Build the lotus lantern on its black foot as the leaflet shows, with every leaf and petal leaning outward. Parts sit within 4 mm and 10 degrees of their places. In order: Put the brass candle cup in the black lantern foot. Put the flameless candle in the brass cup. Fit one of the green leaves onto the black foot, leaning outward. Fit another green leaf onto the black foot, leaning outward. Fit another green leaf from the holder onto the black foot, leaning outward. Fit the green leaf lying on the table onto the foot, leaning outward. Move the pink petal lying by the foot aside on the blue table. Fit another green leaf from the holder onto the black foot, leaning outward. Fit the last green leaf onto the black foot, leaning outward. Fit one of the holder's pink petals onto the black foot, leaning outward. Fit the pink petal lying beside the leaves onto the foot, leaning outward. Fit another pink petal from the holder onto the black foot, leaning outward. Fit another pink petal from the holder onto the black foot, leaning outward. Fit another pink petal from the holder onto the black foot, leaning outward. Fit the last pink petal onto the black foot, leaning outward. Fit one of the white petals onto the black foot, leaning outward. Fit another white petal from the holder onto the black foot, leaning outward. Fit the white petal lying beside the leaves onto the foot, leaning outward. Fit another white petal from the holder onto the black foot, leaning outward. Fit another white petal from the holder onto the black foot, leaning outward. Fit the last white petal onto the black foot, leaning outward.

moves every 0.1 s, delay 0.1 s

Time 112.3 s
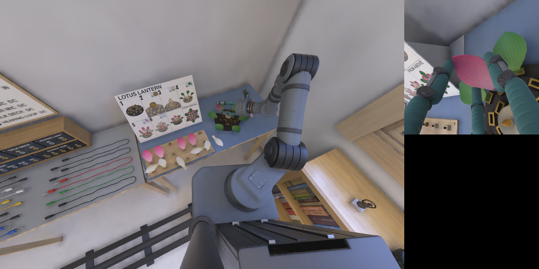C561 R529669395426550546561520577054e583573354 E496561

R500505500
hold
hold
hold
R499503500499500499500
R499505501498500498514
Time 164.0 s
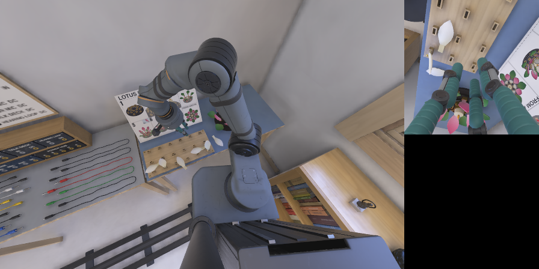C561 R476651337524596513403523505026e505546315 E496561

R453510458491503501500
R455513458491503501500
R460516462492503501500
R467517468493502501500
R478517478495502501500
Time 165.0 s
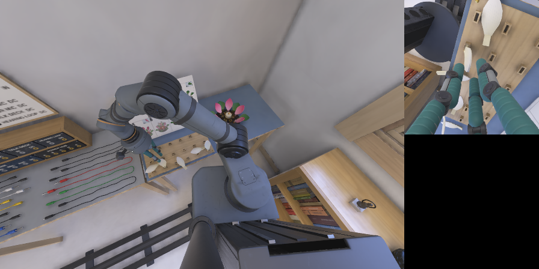C561 R446663307524597491403524507024e477559309 E496561

R503510499500500501500
R506520498
R506522498500500501500
R504518499
R502510499
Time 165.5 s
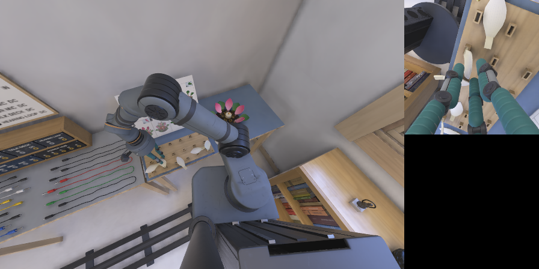C561 R447670307523597491403523507024e477561309 E496561

hold
hold
R500500500500500500476
hold
hold
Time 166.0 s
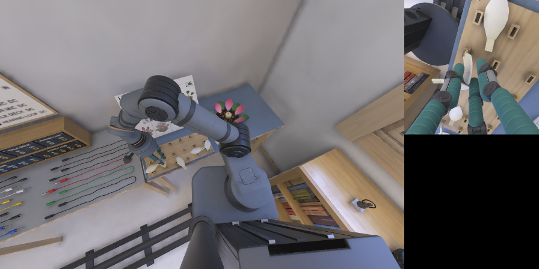C561 R448672307522597491403523507023e476562309 E496561

hold
R500500501
hold
hold
hold
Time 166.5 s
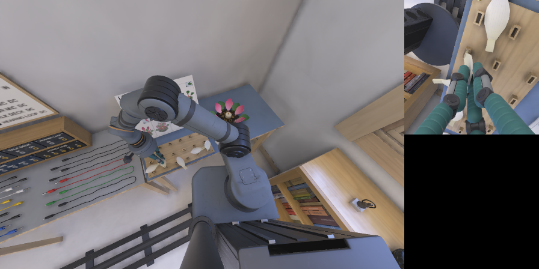C561 R448672306522597491403523507008e476562309 E496561

hold
hold
R499494502
R500487503
R501479505
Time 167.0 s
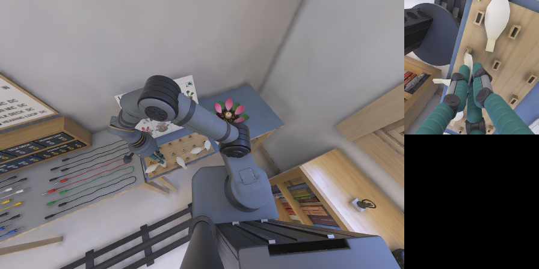C561 R448672306523597490403523507008e477562309 E496561

R505474508501499501500
R515468515500494501500
R525464523500489501500
R534463532500486501500
R540465537501485501500
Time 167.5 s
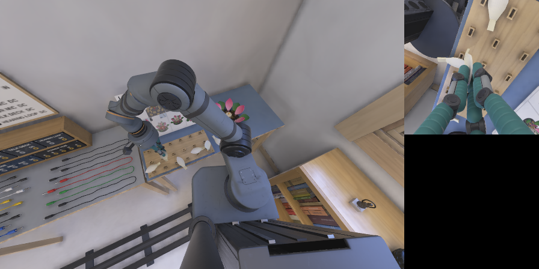C561 R454656313520598493402520499008e488552311 E496561

R544470540501485501500
R546474542501485500500
R547480543501485500500
R548485545501484500500
R549490545501484500500
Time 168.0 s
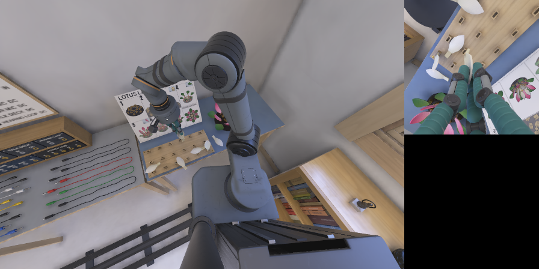C561 R480640337517599500406516469008e518541317 E496561

R549495546501484500500
R549500546501485499500
R548505545502485499500
R548511545502484500500
R548516544502484500500
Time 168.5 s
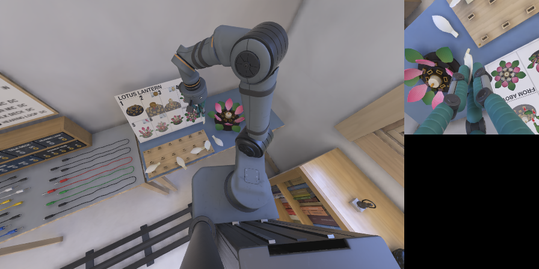C561 R506640362516599507419517443008e534541322 E496561

R546522543503484500500
R542527541503484500500
R535531534502486500500
R527532526502488500500e511514521
R517528516502492499500e507513515
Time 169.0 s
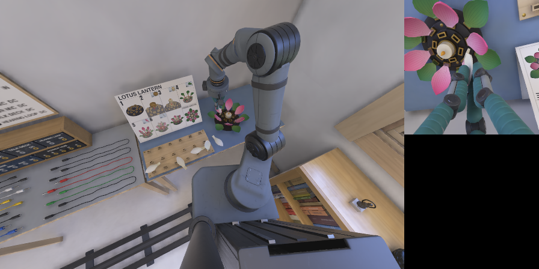C561 R528654383513598513438518423008e542546333 E496561

R508521508
R501511503
hold
hold
hold
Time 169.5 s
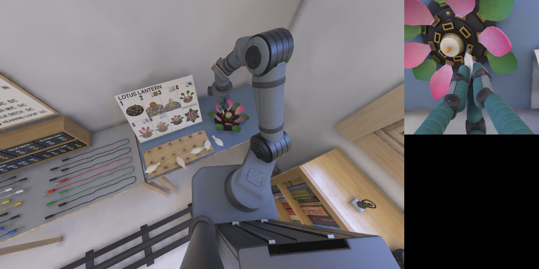C561 R532661386513598515442520421008e543549337 E496561

R499504500
R499507500
R499507500
R500505500
R500504500
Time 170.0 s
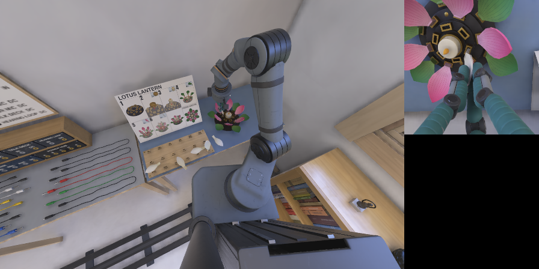C561 R531663386513598515442519421008e542550338 E496561

R500504500
R500503500
hold
hold
R499504500500500498500
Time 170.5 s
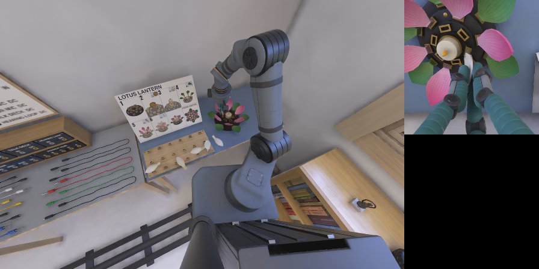C561 R532665386513598515442520421008e542550338 E496561

R498506500499500497513
R498505501
R499502500500500499500
hold
R500500500
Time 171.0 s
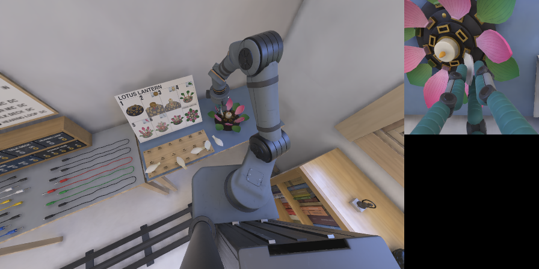C561 R531667386516598514443521421019e539552340 E496561

hold
hold
hold
hold
R499492499
R497484497
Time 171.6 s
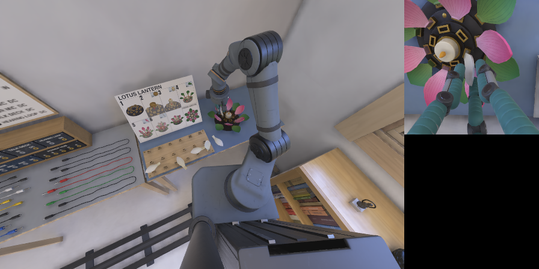C561 R531666386516598514443521420021e539552340 E496561

R496475495
R493471492500502500500
R487475479499511501500
R481482464498521501500
R477492454498527500500
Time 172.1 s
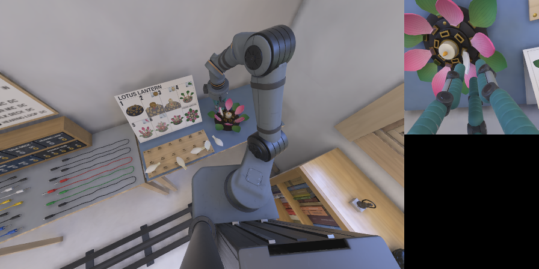C561 R526654379516598512434520427021e540546332 E496561

R475499450498529500503
R475504449498529499503
R476506449498528499500
R477508450499527499500
R478510451499527498500
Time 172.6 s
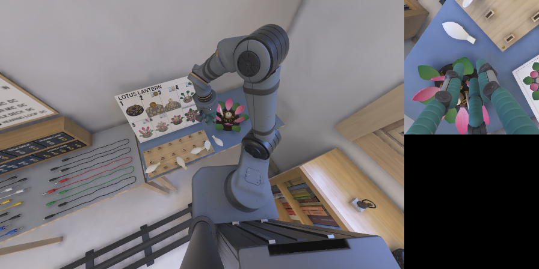C561 R514654353520598501407520470024e533543324 E496561

R482512457498525498500
R487514466498521498500
R493516477499515498500
R497515486499508499500
R499509494
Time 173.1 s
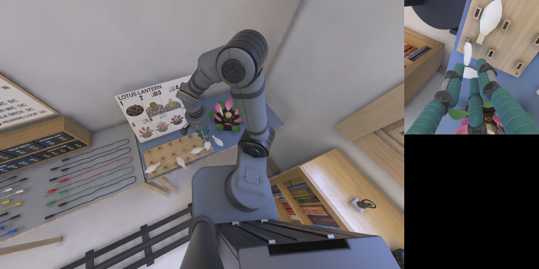C561 R507661334524597492403524505024e523544321 E496561

R501503499500501501500
hold
R500500500
R500502500
R502511499499500500500
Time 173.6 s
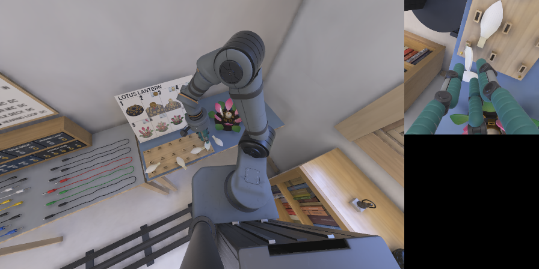C561 R507663334523597492403523507024e522545321 E496561

R504521497
R504523497
R504518498
R503509499
R501503500
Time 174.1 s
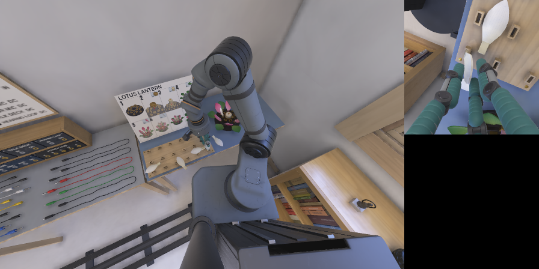C561 R509672332523597491403524507024e517549325 E496561

hold
R500500500500500500476
hold
hold
hold
hold
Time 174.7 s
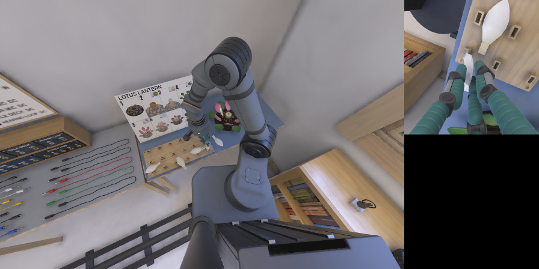C561 R509672333523597491403523507012e517549325 E496561

hold
hold
hold
hold
hold
